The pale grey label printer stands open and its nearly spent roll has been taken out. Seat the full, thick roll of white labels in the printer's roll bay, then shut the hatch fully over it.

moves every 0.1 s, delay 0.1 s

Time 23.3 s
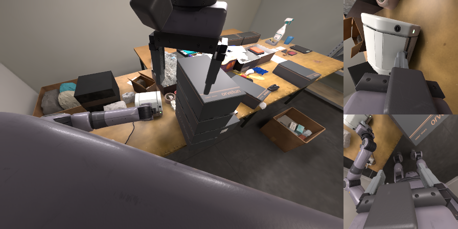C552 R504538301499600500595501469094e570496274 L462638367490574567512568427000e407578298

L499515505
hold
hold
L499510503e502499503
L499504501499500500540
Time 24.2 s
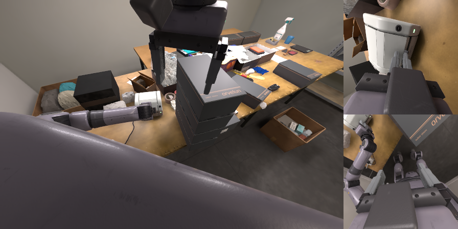C552 R506540302499600500595500469094e572498274 L464636365490574566511567427027e407577299

L501457492500500500540
L501464494500500500527
L501475496
L500484498
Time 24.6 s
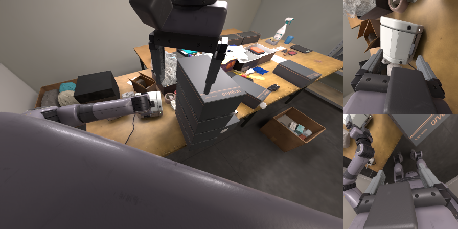C552 R504538301499600500595500469094e570496273 L463618361490574566511567427094e401571300

L500493499
hold
hold
hold
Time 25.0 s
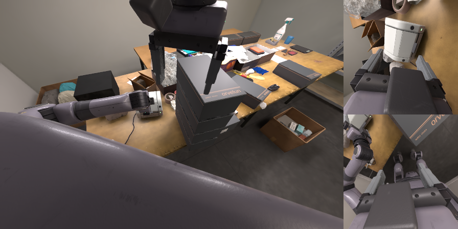C552 R504538301499600500595500469094e570496273 L463613360490574566511567426094e401570300

hold
hold
hold
hold
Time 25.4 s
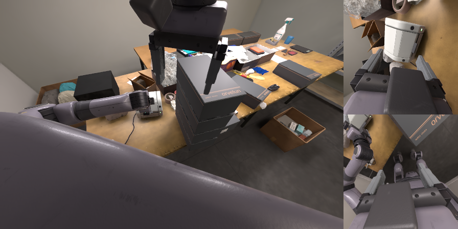C552 R504538301499600500595500469094e570496273 L463613360490574566511567427094e401570300

hold
hold
hold
hold
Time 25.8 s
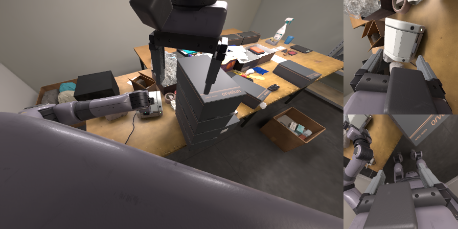C552 R504538301499600500595500469094e570496273 L463613360490574566511567427094e401570300

done
